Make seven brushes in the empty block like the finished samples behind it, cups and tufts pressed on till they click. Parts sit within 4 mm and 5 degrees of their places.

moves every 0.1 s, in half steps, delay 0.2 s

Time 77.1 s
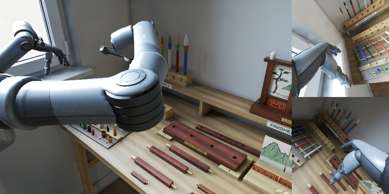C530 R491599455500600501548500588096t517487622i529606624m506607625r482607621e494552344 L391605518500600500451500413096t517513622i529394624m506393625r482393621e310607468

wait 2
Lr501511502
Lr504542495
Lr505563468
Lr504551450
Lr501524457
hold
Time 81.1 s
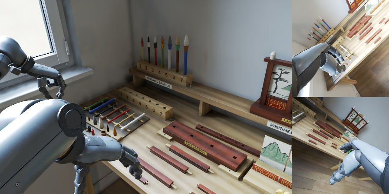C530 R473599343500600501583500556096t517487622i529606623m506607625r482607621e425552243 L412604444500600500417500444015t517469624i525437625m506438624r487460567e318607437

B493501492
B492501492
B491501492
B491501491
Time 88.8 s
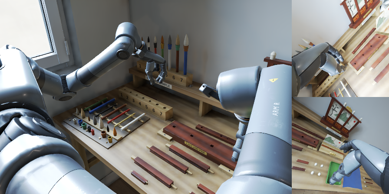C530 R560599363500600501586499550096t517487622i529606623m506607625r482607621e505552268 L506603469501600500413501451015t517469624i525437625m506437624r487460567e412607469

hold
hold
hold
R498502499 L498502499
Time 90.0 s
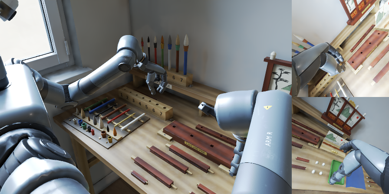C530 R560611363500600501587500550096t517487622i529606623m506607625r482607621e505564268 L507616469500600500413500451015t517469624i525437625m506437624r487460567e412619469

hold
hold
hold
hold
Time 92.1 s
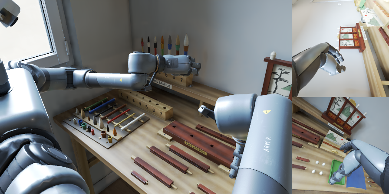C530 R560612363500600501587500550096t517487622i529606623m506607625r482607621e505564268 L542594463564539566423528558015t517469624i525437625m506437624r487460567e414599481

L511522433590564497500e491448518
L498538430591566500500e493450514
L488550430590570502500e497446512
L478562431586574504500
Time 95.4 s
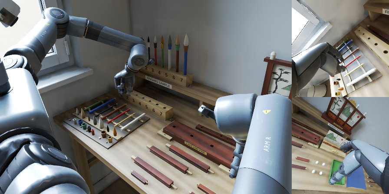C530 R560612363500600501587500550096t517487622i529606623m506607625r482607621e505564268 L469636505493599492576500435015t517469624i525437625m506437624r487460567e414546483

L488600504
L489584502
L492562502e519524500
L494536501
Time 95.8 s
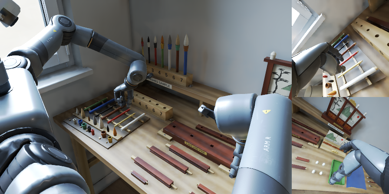C530 R560612364500600500587500550096t517487622i529606623m506607625r482607621e505564268 L466656506493599492576500435015t517469624i525437625m506437624r487460567e418555484

hold
L498502499
hold
hold
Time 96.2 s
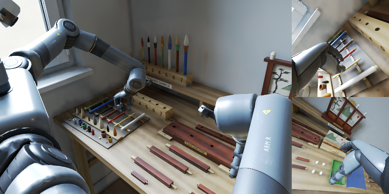C530 R560612363500600501587500550096t517487622i529606623m506607625r482607621e505564268 L465661506493599492576500434015t517469624i525437625m506437624r487460567e420556484

L500502500
L503520499
L507540497
L507546497
R500500500 L503538499t500496500i500503500m500502501
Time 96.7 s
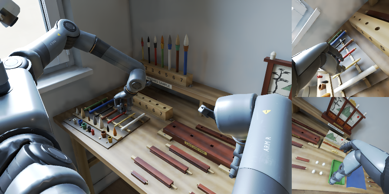C530 R560612363500600501587500550096t517487622i529606623m506607625r482607621e505565268 L465664506493599492576500435015t517469624i525437625m506437624r487460567e422559484

L500522500t500493500i499505500m500504501
Li499506500m500505500
L500500500t500499500i499506500m500506500
Lt500500499i499506499m500506499
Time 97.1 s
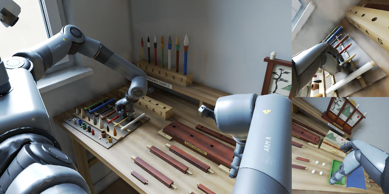C530 R560612363500600500587500550096t517487622i529606623m506607625r482607621e505564268 L466671506493599492575500434009t517465624i525440625m506440625r487460567e425562484

Lt500495498i500502499m500501499
Lt501488497i500502499m500501498r500500498
Lt501483495i500504498m500503498r500500497
Lt502483495i499507498m500506497
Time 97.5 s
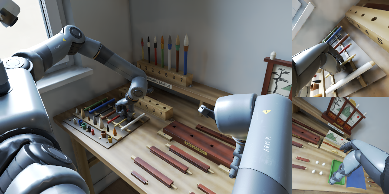C530 R560612363500600500587500550096t517487622i529606623m506607625r482607621e505564268 L466671506493599492575500434006t517466624i524443625m506443625r487460567e424563484

Lt502485495r500500497
Lr500500497
L497496501i499507497r500500497
L499474502r500500497
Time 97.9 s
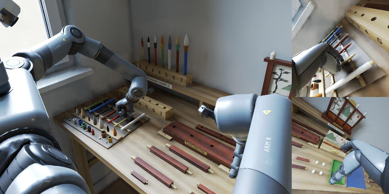C530 R560612363500600501587500550096t517487622i529606623m506607625r482607621e505564268 L466671506493599492575500434004t517463624i524443625m506443624r487460563e425563484

L500452507503498499500
L501446524514498497500r500499497
L498452544528496494500
L500464555535496494500
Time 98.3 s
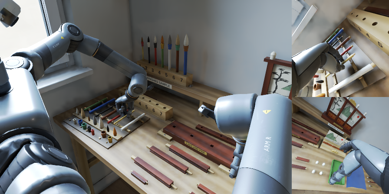C530 R560612363500600500587500550096t517487622i529606623m506607625r482607621e505564268 L466664507494600494576501435004t517463624i524443625m506443624r487460560e422558484

L498472558537496495500i499508497r500499499
L499476559536494493500
L498476558536494493500
L498476558538494494500
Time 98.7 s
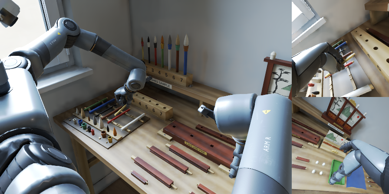C530 R560612363500600501587500550096t517487622i529606623m506607625r482607621e505564268 L466656520498598520578514439004t517463624i524443625m506443624r487458557e421555484

L498476558538496494500e508504498
L498478558536496493500e506514502
L498480558536494493500e513514499
L498480558538494494500
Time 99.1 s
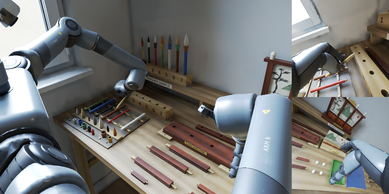C530 R560612363500600501587500550096t517487622i529606623m506607625r482607621e505564268 L466650534502589546581525447004t517463624i524443625m506443624r487458557e423556483

L499478559538496494500
L499478559536496493500
L498478561536494493500
L497480560536494493500
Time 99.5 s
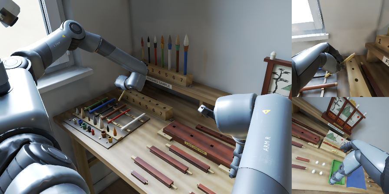C530 R560612363500600501587500550096t517487622i529606623m506607625r482607621e505564268 L466645548505573568584534458004t517463624i524443625m506443624r487458557e427559482

L498480561538496494500
L500482562538496494500
L504488563533496493500
L514502555522496495500
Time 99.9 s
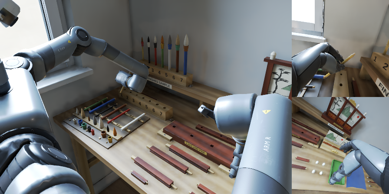C530 R560612363500600501587500550096t517487622i529606623m506607625r482607621e505564268 L466640562506551586587540470004t517463624i524443625m506443624r487458557e433567481

L520516539511498498500
L514516519
L507506504
hold
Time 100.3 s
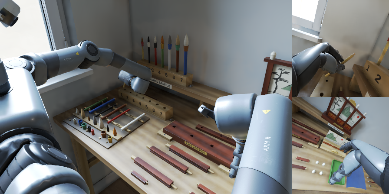C530 R560612363500600500587500550096t517487622i529606623m506607625r482607621e505564268 L469640572505538592589541478004t517463624i524443625m506443624r487458557e439579477

hold
hold
hold
hold
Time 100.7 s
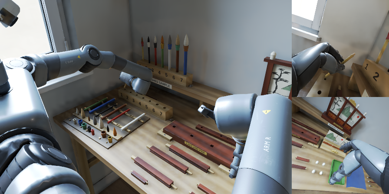C530 R560612363500600501587500550096t517487622i529606623m506607625r482607621e505564268 L469640572506538592589541478004t517463624i524443625m506443624r487458557e439580477

hold
L499508497502500501500
L501516496
L502518497503502499500
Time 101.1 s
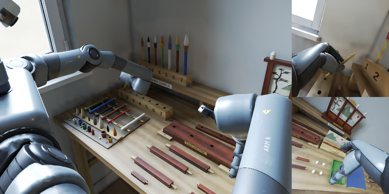C530 R560612363500600501587500550096t517487622i529606623m506607625r482607621e505564268 L469641572506538592589541478004t517463624i524443625m506443624r487458557e440580476

L503512499502500497500
hold
hold
hold
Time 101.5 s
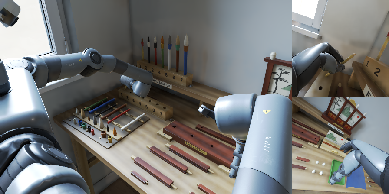C530 R560612363500600500587500550096t517487622i529606623m506607625r482607621e505564268 L470644572506536593589540478004t517463624i524443625m506443624r487458557e441583475

L496498499503500492500
L491496496508500484500
L483494493511500476500
L478496490514500471500
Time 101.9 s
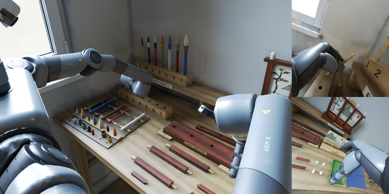C530 R560612363500600501587500550096t517487622i529606623m506607625r482607621e505564268 L469643571508533594591536479004t517463624i524443625m506442624r487458557e440582476

L474496488515498469500
L474498488514498468500
L476500489514500468500
L478502490514500471500
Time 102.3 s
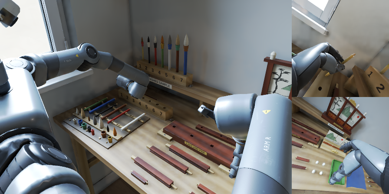C530 R560612363500600501587500550096t517487622i529606623m506607625r482607621e505564268 L464642569515521597597516482004t517463624i524443625m506442624r487458557e436577479

L484502492510498478500
L489504495506498487500
L492502497
L497502498501500498500t503486495r500499499
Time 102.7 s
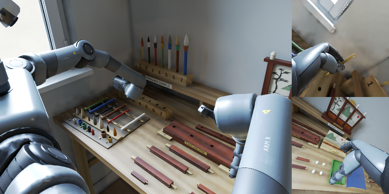C530 R560612363500600501587500550096t517487622i529606623m506607625r482607621e505564268 L460642567517510598598501483004t517463624i524443625m506442624r487458557e433576481

hold
hold
L500512500
L500524500
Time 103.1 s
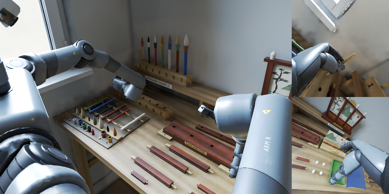C530 R560612363500600501587500550096t517487622i529606623m506607625r482607621e505564268 L460642567517509598598501482004t517463624i524443625m506442624r486457556e433576481

L500532500
L500534500
L500532500
L498526499t502490497i499506498m500505498
